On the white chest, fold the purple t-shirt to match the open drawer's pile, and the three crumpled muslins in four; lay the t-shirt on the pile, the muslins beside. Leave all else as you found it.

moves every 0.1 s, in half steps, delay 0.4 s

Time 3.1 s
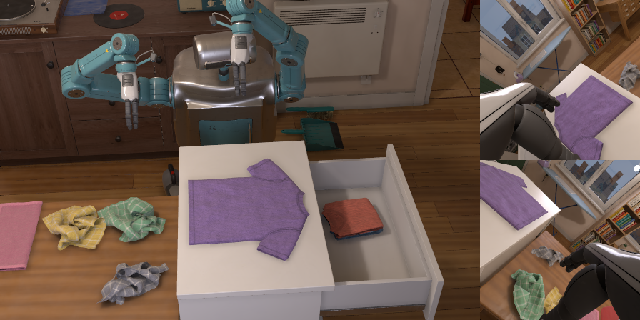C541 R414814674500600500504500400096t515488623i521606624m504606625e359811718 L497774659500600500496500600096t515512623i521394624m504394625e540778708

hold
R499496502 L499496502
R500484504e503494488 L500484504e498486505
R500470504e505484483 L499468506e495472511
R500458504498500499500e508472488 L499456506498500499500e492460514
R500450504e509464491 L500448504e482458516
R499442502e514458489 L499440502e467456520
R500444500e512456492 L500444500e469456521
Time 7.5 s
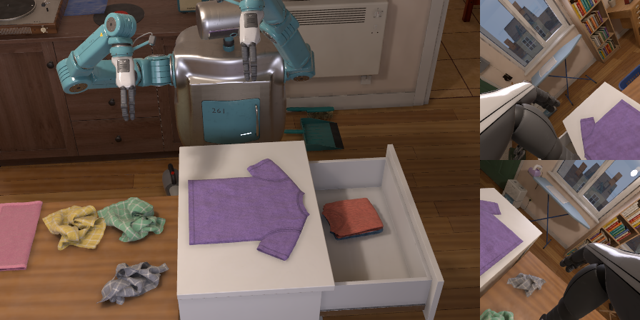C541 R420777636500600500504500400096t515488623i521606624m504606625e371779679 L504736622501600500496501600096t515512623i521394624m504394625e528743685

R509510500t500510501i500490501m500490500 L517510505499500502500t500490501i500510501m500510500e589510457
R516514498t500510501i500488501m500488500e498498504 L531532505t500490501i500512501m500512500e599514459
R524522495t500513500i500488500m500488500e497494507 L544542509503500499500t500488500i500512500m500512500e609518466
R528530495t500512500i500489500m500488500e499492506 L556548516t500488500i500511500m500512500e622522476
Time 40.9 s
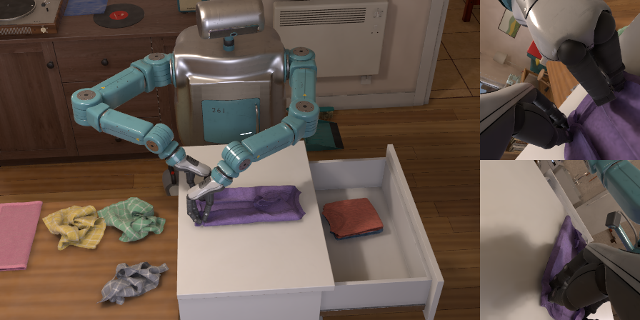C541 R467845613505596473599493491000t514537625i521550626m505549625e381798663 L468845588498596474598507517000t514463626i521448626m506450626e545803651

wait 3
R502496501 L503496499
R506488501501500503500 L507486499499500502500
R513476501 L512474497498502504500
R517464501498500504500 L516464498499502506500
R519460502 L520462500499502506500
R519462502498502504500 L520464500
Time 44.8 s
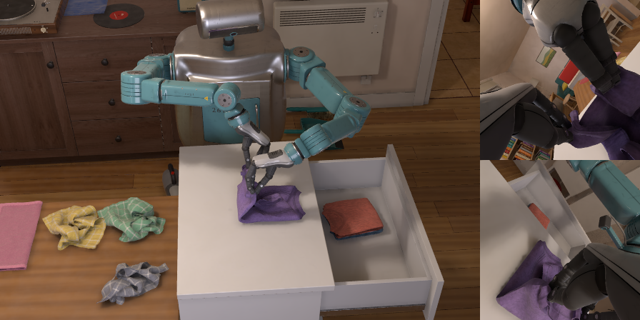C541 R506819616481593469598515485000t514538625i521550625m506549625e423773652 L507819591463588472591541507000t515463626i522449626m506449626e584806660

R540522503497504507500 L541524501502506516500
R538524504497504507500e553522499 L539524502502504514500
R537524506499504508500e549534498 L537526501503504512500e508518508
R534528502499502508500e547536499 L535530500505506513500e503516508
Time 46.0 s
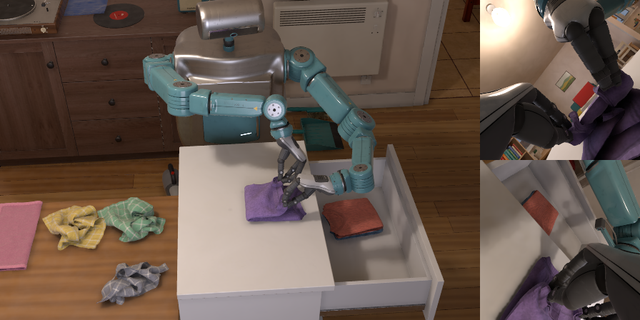C541 R531835618462586466592531476000t514538625i521549625m506549625e455784653 L532835592432571484572569501000t515463625i522449626m506450626e590824666

L500500500
hold
hold
hold
hold
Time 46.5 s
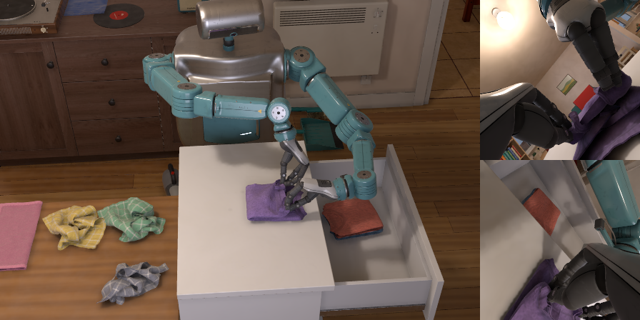C541 R532837618461586466592532476000t514538625i521549625m506549625e458787654 L533837592430570485570571501000t515463625i522449626m506450626e588825666

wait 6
R502498501501498498500t506536482i497476488m499490494 L503498499500498496500t505462480i497524487m499513492
R504496500500498496500t504520491i499490495m498500498 L504494500500498489500t503478490i498509495m498502496
R502494501500496491500t502495499i500514501m499516501 L504490502501498483500t501505498i500486501m498487500
R500492500501494487500t502480500i500525500m500527501 L502490501503498479500t500522500i500477500m500475501
R498492499501494487500t502475500i499527499m500525500 L498490499502498477500t501526500i500478499m500477500
R498492499501494487500t500481500i499518499m500515500 L496490500500498476500t500519500i500484498m500484499
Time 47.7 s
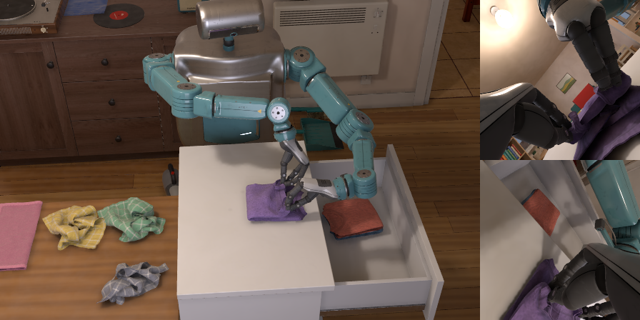C541 R532837618462586466592531476000t513538625i521549625m504548625e458787653 L533837592432571485572569501000t515462625i521448626m505450626e588825666

R498492499499494487500t500493500i499507500 L497490503500498476500t500506500i500494500m500493500
R496492498502496486500i500501500m500501500 L497490503500496476500i500498500
R496492498502496486500 L495492502501496478500
R496492498501494487500 L495492502501498478500
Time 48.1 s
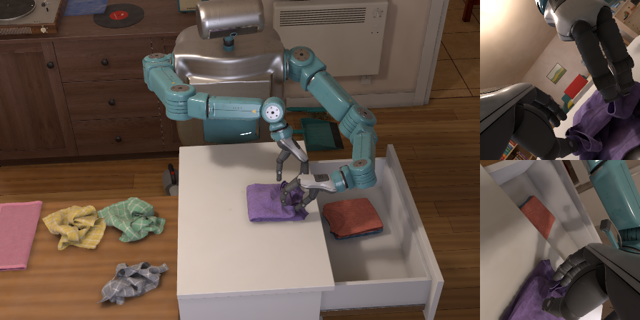C541 R533836618470589465595524479033t515523625i522570626m504572625e454787652 L534836592442580485581559503033t515477625i521429626m504430626e590820666

R496494498501494487500 L495492502500498476500
R495494498501494487500 L493492501500496476500
R491494496501496487500 L490492502500496476500
R491494496501496487500 L488492503500496476500
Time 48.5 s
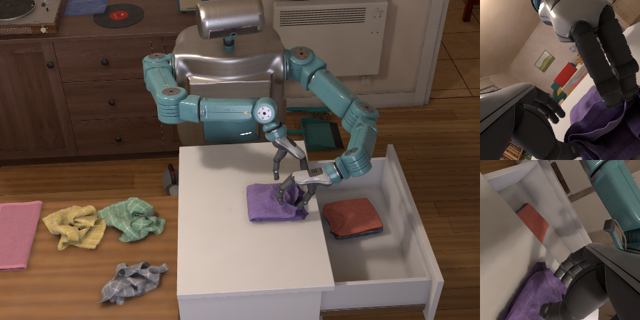C541 R532834618481592465598513484046t515516625i521577625m504577625e448788650 L534834593458589484590543505046t515484625i521423625m504423626e592815666

R488494497501496487500 L486494502500496476500e494468493
R488494497501494487500 L486494502501496478500
R488496497502494490500 L488494501499498482500
R491498496501496492500 L490496502499498487500
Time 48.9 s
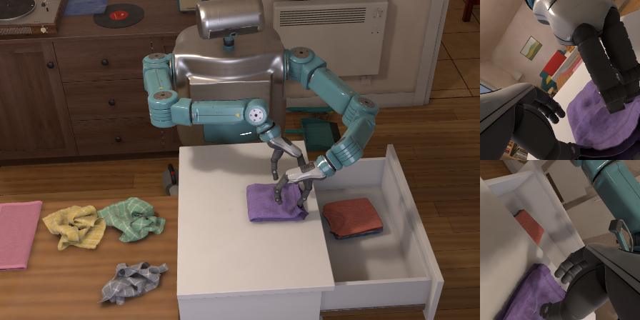C541 R531832617491593465599505487046t515516625i521577625m504577625e442790648 L533833593476595483596526507046t515483625i521423625m504423626e591810664

L495498502
L497500501501500498500
hold
hold
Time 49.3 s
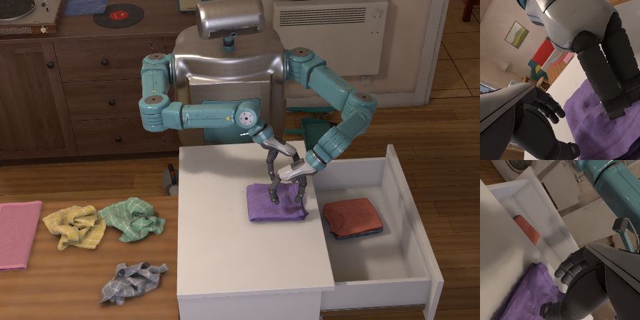C541 R529831616500594466600497491046t515516625i521577625m504577625e436792647 L531831593490598482599512509046t515483625i521423625m504423626e590804663

hold
R483492503503506499500t500506500i500496500m500495500e482488501 L496498500501500498500t500498499m500501499
R464486506503512497500e462484501 L488494501502502496500t500491499i500504500m500503499
R441478509505520494500t500506500i500496500e440484502 L479490504504502495500t500498500i500502500m500502500
R428474509508524492500t500504500i500496500m500496500e428486505 L472488505507502494500t500494500i500504500m500502500
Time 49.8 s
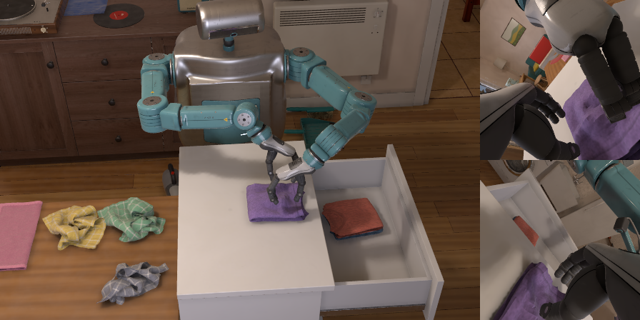C541 R529831616502594466600495492046t515516625i521577625m504577625e434793646 L530831594492598482599510510046t515483625i521423625m504423626e589803662

R423470512510526493500t500501499i500500501m501500500e423484510 L472490505508502492500t500503500i500501500
R422474513510526493500t500509498i500495499m500497499e426484513 L473492506506502492500t500502500
R422478513510526493500t499501500i500498500m500499500 L473494506505502494500i500499500
R424482514510528493500t500505499i500495499m500498500 L473498507505500494500
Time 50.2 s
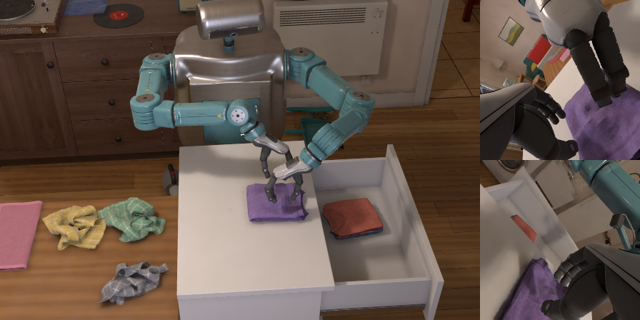C541 R524830617501594467599494486037t515521625i521574625m504573625e427791647 L529830594494598483599508509039t515479624i521425625m504424625e587802661

R425484515510528493500t501513497i500490498m500495499 L473498507505500494500
R425486515507530494500t500498500i500500501m500500501 L472500509505502494500
R428486514506530496500m500501501 L472502509506502496500
R430488515508530497500t499491502i500506501 L471506511506502496500
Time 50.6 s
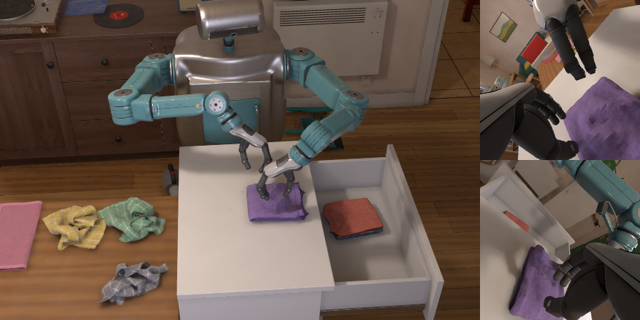C541 R506823620501596474593489465027t515527624i521569625m504570625e411788649 L522829595499599488600502508039t515480624i521426625m504426625e582799658

R429490517509530495500m500501500 L471506511506502496500
R429490517509530495500e446492533 L470506513504502495500
R429490517506530496500e449486536 L470506513504500495500
R431492517506532496500 L475508513504502495500
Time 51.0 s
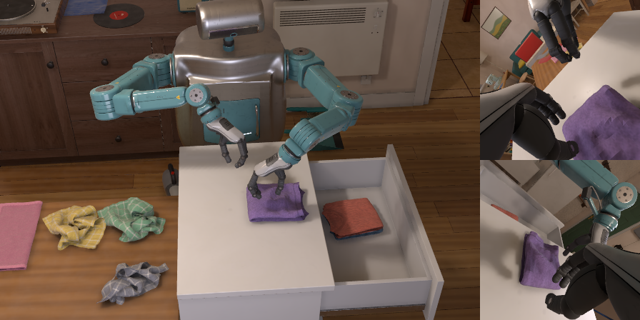C541 R490820624501598478583487445024t515529623i521567625m504568625e398787654 L517828597503600492600497507040t515480624i521426625m504426625e577798656

R431494517508532497500 L478508510507502494500
R429496517508530497500 L483510508507502494500
R427498516508530497500 L486510507504500495500
R428498518508530497500 L490510507503500497500
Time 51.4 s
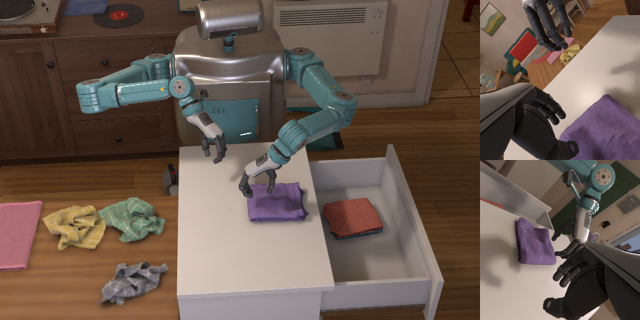C541 R475818627500599484568488428030t515525624i521569625m504569625e387785661 L511830600506600496600494506040t515480624i521426625m504426625e573797655

R428498518508530497500 L493512506
R426500518507530499500 L496514505501500498500
R426500519507530499500 L496516505500500496500
R426500519509532500500 L496518505
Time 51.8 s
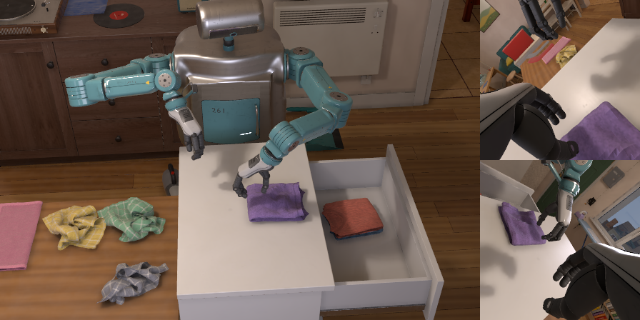C541 R460817631500599489549490414030t515525624i521569625m504569625e377786669 L507832602510599500599490504040t515480624i521426625m504426625e569797654

R426500519508532501500 L496520505
R427500520508530501500 L499522502501500498500
R440500517506524501500 L502518501
R458500512504518500500 L499512502499500497500
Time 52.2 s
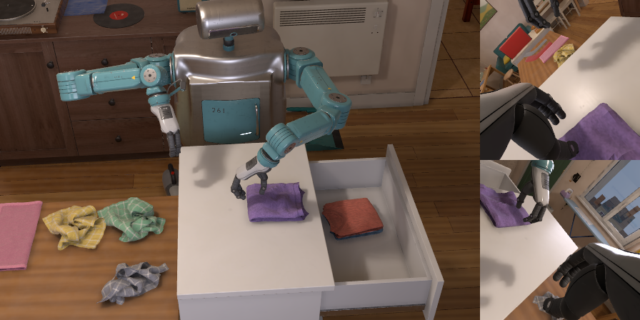C541 R445817636500600494529494405030t515525624i521569625m504569625e368788679 L506835603512599501599488504040t515480624i521426625m504426625e569798654

R478500505 L500508500
hold
L500500500
Le502492501
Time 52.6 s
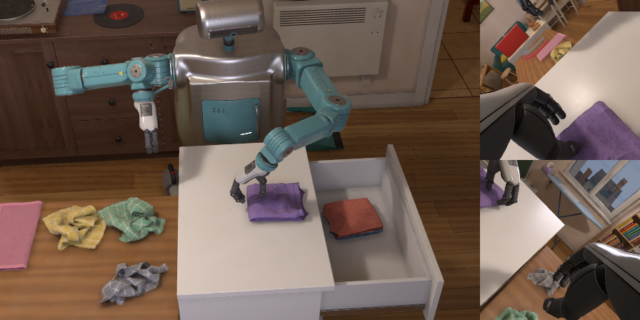C541 R430817640500600499508499400030t515525624i521569625m504569625e362790688 L505839604513599501599487504040t515480624i521426625m504426625e569800654

hold
hold
hold
L500504500
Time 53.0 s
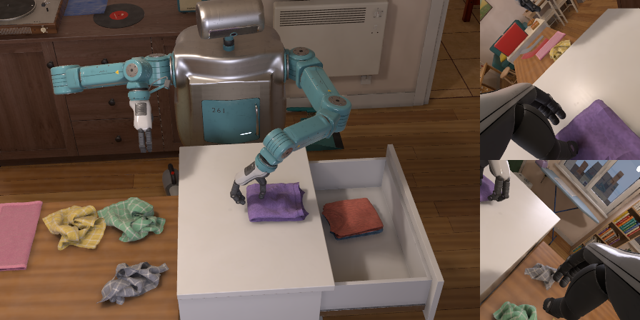C541 R427817641500600500504500400030t515525624i521569625m504569625e361791690 L505840604514599501599486504040t515480624i521426625m504426625e569801654

L500510500
L500516500
L500520500
L500522500
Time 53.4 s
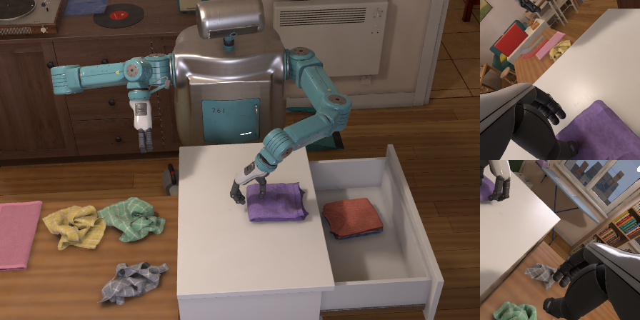C541 R427817641500600500504500400030t515525624i521569625m504569625e361791690 L505840604514599501599486504040t515480624i521426625m504426625e569800654

L500520500
L500516500
L500514500
hold
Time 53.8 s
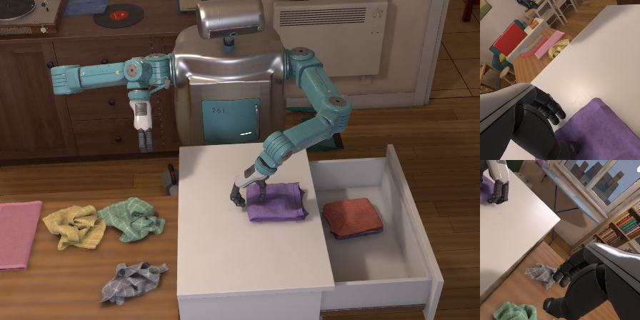C541 R427817641500600500505500400030t515525624i521569625m504569625e361791690 L505842604514599501599486504040t515480624i521426625m504426625e569801654

hold
hold
R500500500
hold
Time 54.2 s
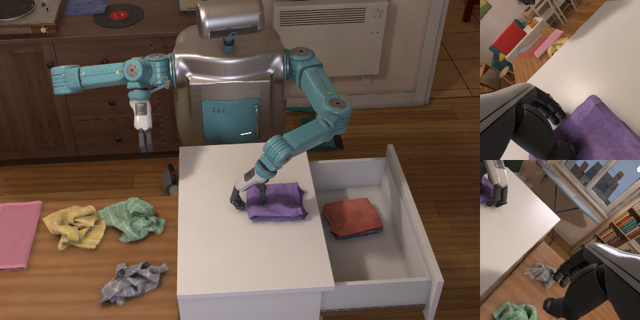C541 R427817641500600500505500400030t515525624i521569625m504569625e361791690 L505846604514599500599486504040t515481624i521426625m504426625e569803654

hold
Li501499501
hold
L503506499t500497500i500502500m500503500
L504506500t500495500i500506500m500504500
L506506501m500504500
L508506501t500496500i500505500m500504500
L509506500t500496500i500506500m500504500
L509506500t500496500i500506500m500504500
L509506500t500497500i500506500m500504500
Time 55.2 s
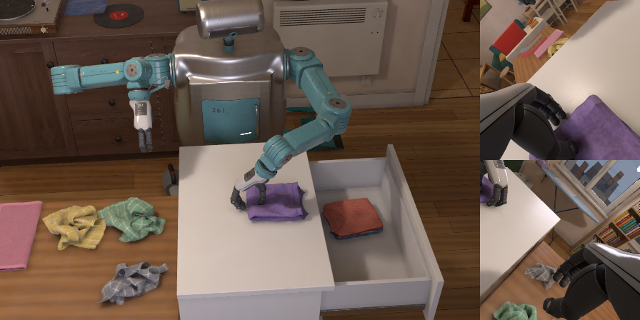C541 R427817641500600500505500400030t515525624i521569625m504569625e361791690 L505846604514599500599486504037t515480624i521428625m504428625e570803654

L509506500t500497500i500506499m500504500
L508508501t500497500i500506499m500504500
L508508501t500497501i500506500m500504501
L509508500m500504500
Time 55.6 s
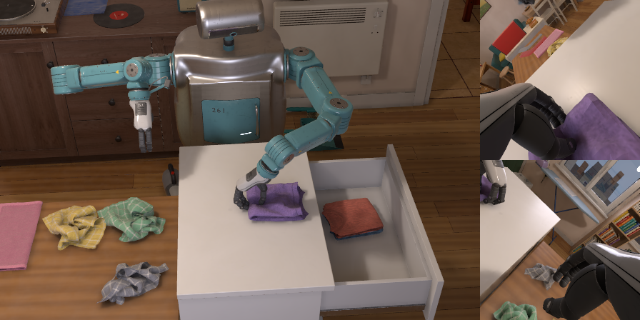C541 R427817641500600500505500400030t515525624i521569625m504569625e361791690 L507846604514599500599486504027t515475624i521434626m504432625e571803654

L509508500t500497500i500505500m500505500
L509510500t500495500i500507499m500506499
L509510500i500507499m500505500
L509510500t501496500i500507499m500505500
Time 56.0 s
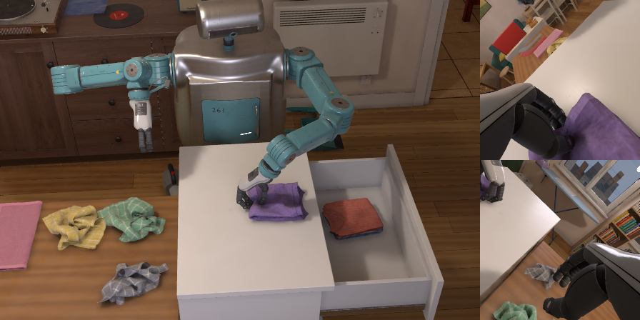C541 R427817641500600500505500400030t515525624i521569625m504569625e361791690 L508846604514599500599486504016t515470624i521441625m504437625e572803654

Lt500495500i500506499m500505500
Lt501500500i499507498m500506499
Li499502499m500506499
Lm500506499
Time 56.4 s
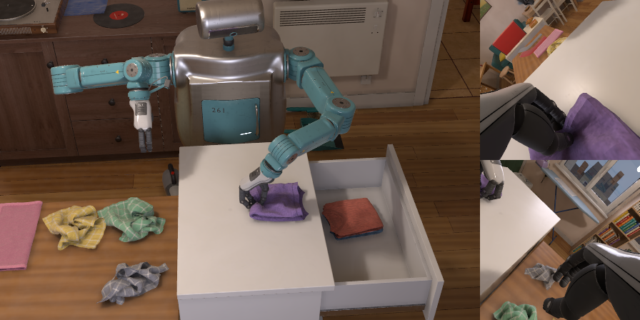C541 R427817641500600500505500400030t515525624i521569625m504569625e361791690 L509845604514599500599486504007t515466624i521446626m504443625e572803655

Lm500506500
Lt501490497i499507497m500503498
Lt503476492i498516494m501507496
Lt504465484i498524488m501511492
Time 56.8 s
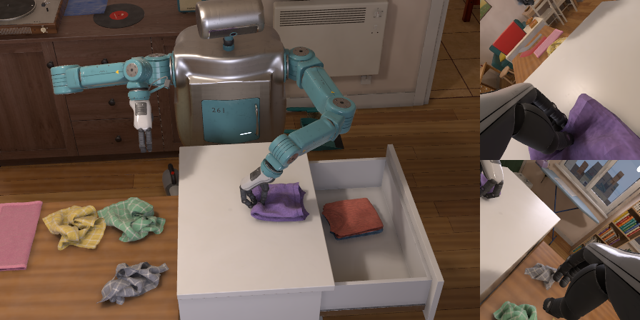C541 R427817641500600500505500400030t515525624i521569625m504569625e361791690 L509845604514599500599486504005t515468625i521449626m504447626e573804655

Lt505463483i499525487
Li501526487m502512493
Lt505464482
Lt505463482
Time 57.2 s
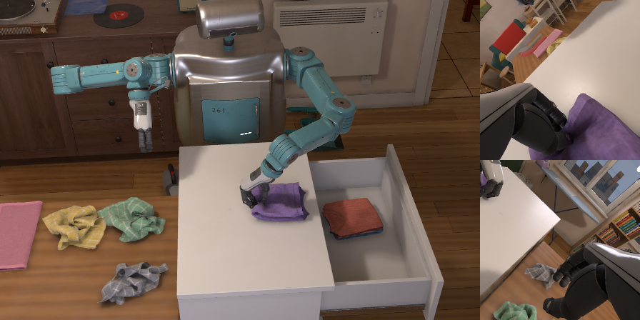C541 R427817641500600500505500400030t515525624i521569625m504569625e361791690 L509846604514599500599486504003t515467624i521449625m504449626e573804655

Lm501512494
Li497526486
Li497527486
L502508501
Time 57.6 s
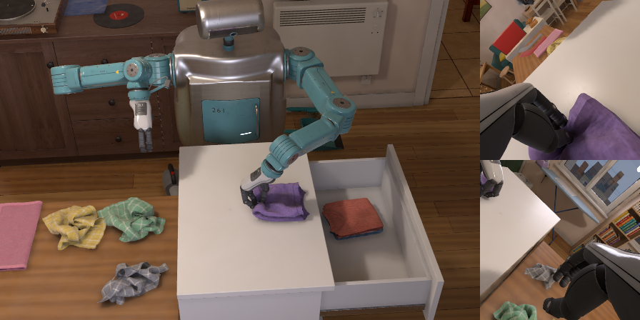C541 R427817641500600500505500400030t515525624i521569625m504569625e361791690 L510846604514599500599486504000t515465624i521449626m504451625e573804655

L504500500m501512493
L508488501
L513472501
L515458500
L515454500t504462482
L517454501e507470503
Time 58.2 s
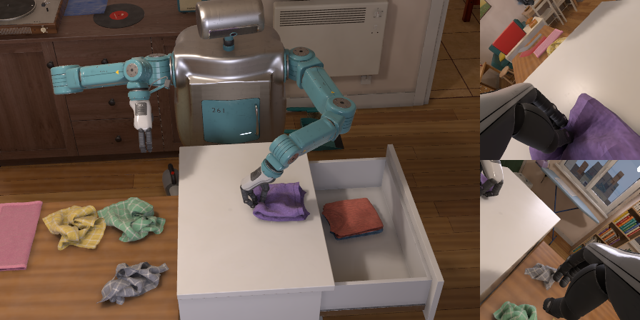C541 R427817641500600500505500400030t515525624i521569625m504569625e361791690 L510845604514599500599486504000t516465625i521449626m503452625e573803655

Re500494504 L520456500t504462481
L522456501501500503500t504462481i496527485m503511494
L523456502
L526458501500498504500
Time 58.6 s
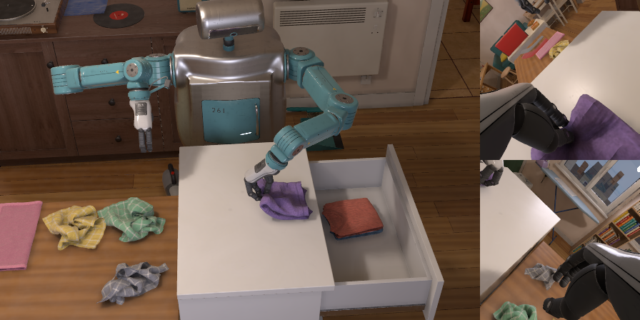C541 R427817641500600500505500400030t515525624i521569625m504569625e361791690 L513837604514599500599486504000t516465625i521449626m503453625e574800655

L530460502500498504500
L531460503500500504500
L532462501500500504500
L534462502500498504500
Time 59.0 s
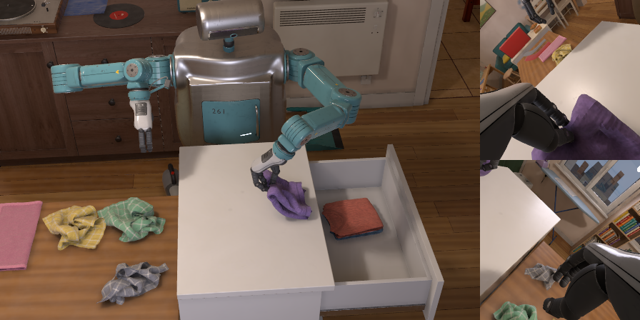C541 R427817641500600500505500400030t515525624i521569625m504569625e361790691 L518827605513599501599487504000t516464625i522449626m502453625e576795656

L533464504500498504500
L535466505e518482514
L536468503500498504500
L537468506500498504500
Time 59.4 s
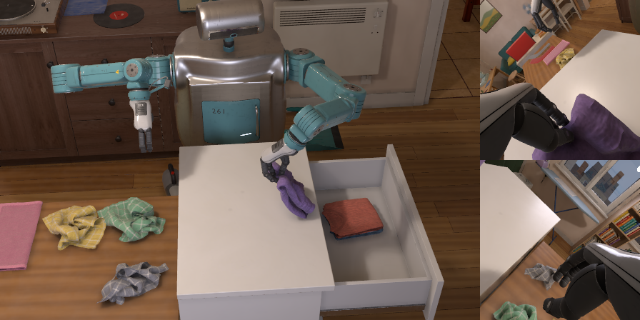C541 R427817641500600500505500400030t515525624i521569625m504569625e361790691 L524819605509600501599491505000t516464625i522449626m502453625e580793658

L538470508500498504500
L537470510499498506500
L539472511499496506500
L538474513
